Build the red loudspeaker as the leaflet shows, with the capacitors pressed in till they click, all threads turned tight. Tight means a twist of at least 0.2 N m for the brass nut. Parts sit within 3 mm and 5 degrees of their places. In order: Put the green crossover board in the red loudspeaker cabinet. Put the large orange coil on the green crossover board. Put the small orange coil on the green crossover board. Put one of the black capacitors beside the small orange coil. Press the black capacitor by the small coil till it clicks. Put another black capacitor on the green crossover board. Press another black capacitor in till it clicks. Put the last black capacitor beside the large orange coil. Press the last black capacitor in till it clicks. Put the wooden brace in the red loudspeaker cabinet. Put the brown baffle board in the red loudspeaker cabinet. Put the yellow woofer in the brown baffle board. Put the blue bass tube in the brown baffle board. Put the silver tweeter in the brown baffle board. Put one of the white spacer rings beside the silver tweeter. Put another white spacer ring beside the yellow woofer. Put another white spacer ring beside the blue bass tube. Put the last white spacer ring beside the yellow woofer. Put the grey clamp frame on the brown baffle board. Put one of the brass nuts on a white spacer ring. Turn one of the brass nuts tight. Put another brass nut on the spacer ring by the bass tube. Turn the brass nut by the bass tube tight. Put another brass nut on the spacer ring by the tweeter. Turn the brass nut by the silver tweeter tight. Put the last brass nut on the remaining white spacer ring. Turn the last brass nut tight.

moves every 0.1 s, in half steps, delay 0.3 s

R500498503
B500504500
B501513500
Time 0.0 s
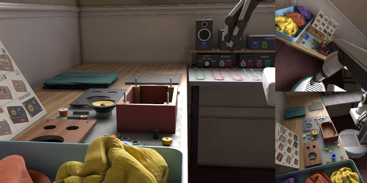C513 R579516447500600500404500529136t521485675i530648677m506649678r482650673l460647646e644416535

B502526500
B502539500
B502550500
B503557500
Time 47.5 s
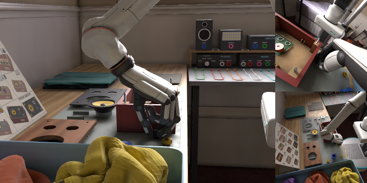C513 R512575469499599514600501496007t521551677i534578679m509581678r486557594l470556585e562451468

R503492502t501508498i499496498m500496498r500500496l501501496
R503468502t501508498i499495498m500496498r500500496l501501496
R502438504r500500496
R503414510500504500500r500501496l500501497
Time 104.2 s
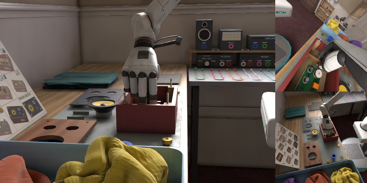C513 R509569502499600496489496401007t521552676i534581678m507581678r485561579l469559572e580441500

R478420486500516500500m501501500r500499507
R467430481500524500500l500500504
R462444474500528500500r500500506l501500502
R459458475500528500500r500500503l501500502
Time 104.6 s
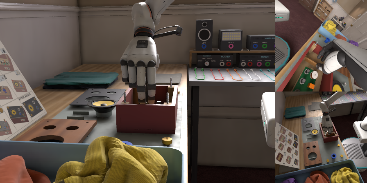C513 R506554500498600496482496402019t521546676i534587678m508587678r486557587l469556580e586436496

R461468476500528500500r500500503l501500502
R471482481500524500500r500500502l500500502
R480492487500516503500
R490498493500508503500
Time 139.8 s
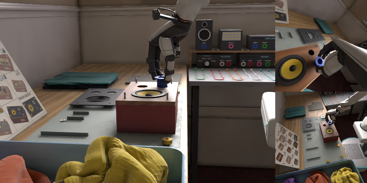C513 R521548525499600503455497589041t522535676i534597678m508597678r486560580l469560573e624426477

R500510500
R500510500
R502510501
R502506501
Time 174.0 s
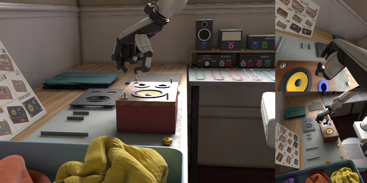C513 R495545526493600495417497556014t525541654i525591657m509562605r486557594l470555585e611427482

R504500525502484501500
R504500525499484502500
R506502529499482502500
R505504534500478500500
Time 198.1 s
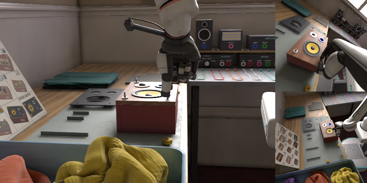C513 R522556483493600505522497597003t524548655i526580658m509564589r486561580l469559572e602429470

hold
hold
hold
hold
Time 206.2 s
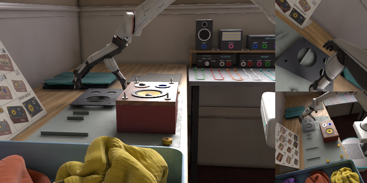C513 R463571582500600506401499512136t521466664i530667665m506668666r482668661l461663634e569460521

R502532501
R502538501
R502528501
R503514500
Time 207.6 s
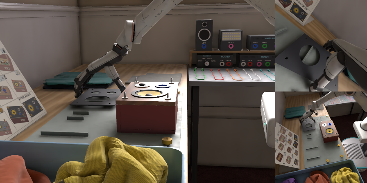C513 R463579582500600506401499512136t521471667i530663668m506663670r482663665l460656640e567464523

Rt500503500i500497501m500498500r500495503l500501500
Rt500513504i500494502m500496501r500497501
Rt500521506i500489503m500493502r500495501
Rt499523506i500487504m500493502r500494502
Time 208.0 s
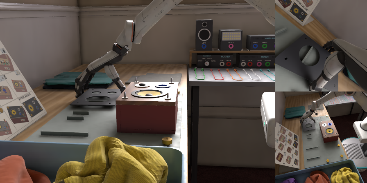C513 R463578582499600506401498512136t521471667i530660671m506660671r482658669l460647646e567463523

R501498498t498520505m500491502r500493502
R501496498i500485505
R501478498t497518504
R502450497t496518504r501493502
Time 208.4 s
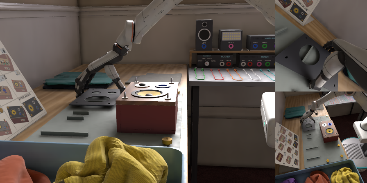C513 R463578582500600506401499512136t523475669i530661670m506661672r482660668l461650644e567463523

R507422490
R515408479
R524408468
R532416454
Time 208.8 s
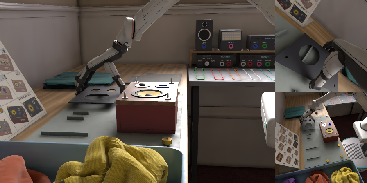C513 R463572582499600506401499512136t523475669i530661670m505660672r482660668l461650644e570459520

R541432441t495518504m501490502
R551444428
R558458421
R562470416498500499500
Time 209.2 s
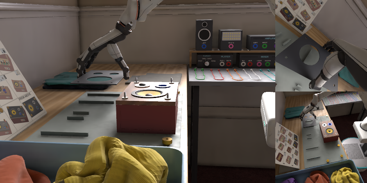C513 R469553574499600506401498512136t523475669i530661670m506661672r482660668l461650644e579446511

R563482415
R563492415
R564496413
R563500412498500496500
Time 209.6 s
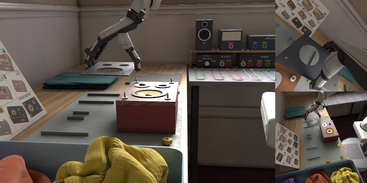C513 R481545557498600507401497513136t521475669i530661670m506661672r483660668l461650644e593434498

R564502413
R564504413498500499500
R563506415498500499500
R559510420t495517504i500485505r501493502
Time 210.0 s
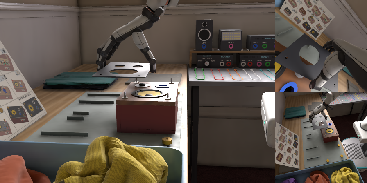C513 R494544538498600507401498513136t521475669i530661670m506661672r483660668l461650644e607428487

R549516434
R537522453
R523518472
hold
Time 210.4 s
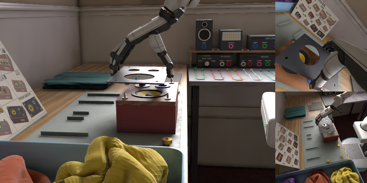C513 R508547519498600507401497514136t520474669i530660670m506660672r483660668l461650644e621426478

R502500497
Rt498518504r500494502
hold
hold
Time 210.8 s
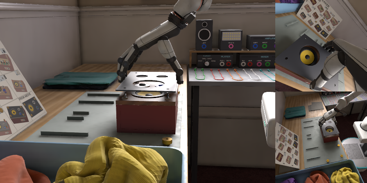C513 R511549516499600506401498513136t520474669i530660670m506660672r483660668l461650644e623426477

hold
R500500503
hold
hold
hold
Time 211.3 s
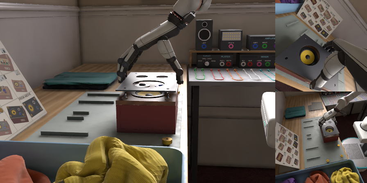C513 R511550516499600506401498513136t520475669i530660670m506660672r483660668l461650644e622426477

R502500501500502500500t499517504i500485505m499490502
R502504501498502499500
R502508501496500499500
R500508500
R500504500500500500500
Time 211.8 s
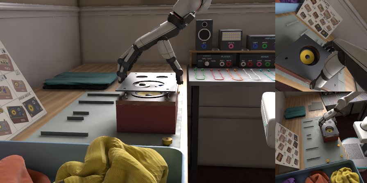C513 R511550516499600506401499514136t521474669i530660670m506660672r483660668l461650644e622426477

R503504500
R502504501
R502504501
R500504500
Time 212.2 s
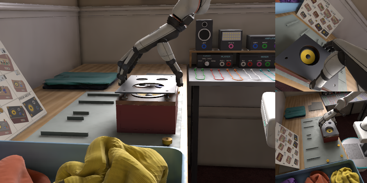C513 R511552516500600505401499514136t521474669i530660670m506660672r483660668l461650644e620426478

R503506500
R503510500
R502510501
R500510500
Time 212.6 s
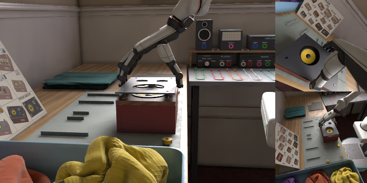C513 R511553516500600505401499514136t521474669i530660670m506660672r483660668l461650644e619426479

R500506500
R500504500
R502502501
hold
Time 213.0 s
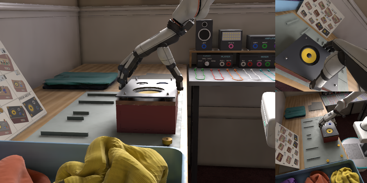C513 R511556516500600505401499514136t521474669i530660670m506660672r483660668l461650644e618426479

R500498500
hold
hold
Rt498516503i499484505m501490502
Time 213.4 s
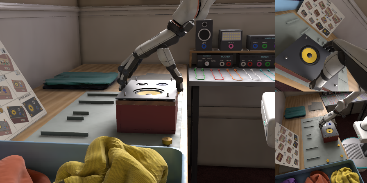C513 R511556516500600505401499514136t521474669i530660670m506660672r483660668l461650644e618426479

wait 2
R502498501500500500500t498508502i500492503m500495501r500497501l500501499
Rt500499500i501500500m499500500r500499500l500501500
R502496501t500499499i500501499m500501499r500501499
Rt500498499i500501499m500502499r500502499l500503498
Rt499499498i500502498m500502498r500503498l500503498
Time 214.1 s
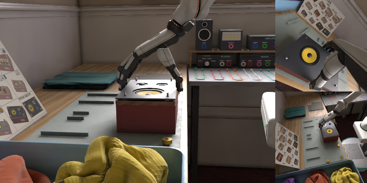C513 R511556516500600505401499513136t521474669i530661670m506661671r483660668l461649645e618426479

R502494501t499498499i500503498m500503498r500503498l500504498
R502480501t499493495i500506495m500506495r500508493l500509493
R502470501t497494497i500504497l500512490
R502478501r500504496l499511491
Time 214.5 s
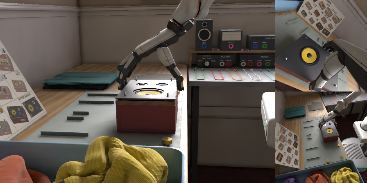C513 R511555516500600505401499513136t521471667i530663668m506663670r483663666l461652642e618426479

Rt501499499
R500500500t503500499
Rl500501499
R501498498
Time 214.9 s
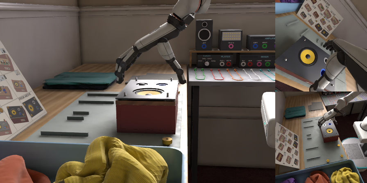C513 R511551516500600505401499513136t518465664i530668664m506668665r483669660l461663634e621426478

R503488500e500490500
R502474501e500474500
R500458500e501462498
R500450500e504458498
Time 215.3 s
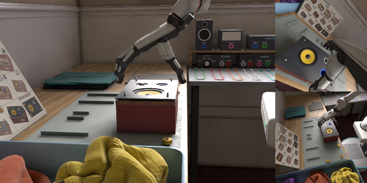C513 R511550516500600505401499513136t520465663i530668664m506669665r483669660l460665632e621425478

R500448500e504458498
R502456501e501458498
R502464501e496460502
R502476501e492464504
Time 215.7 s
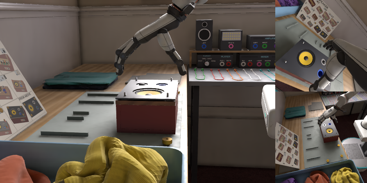C513 R511541516500600505401499513136t520465663i530668664m506669665r483669660l460665632e622417477

hold
hold
hold
hold
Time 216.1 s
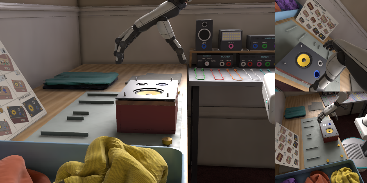C513 R511534516500600505401499514136t520465663i530668664m506669665r483669660l460665632e621410478

hold
Rt501500500
Rt501503503i501496504m500497502r500490503l500499501
Rt502509507i502489509m501491506r499448505l501474516
Rt499515510i503483511m502485510r501401474l506423514
Rt498516509i502482509m503484510r503406441l510397477
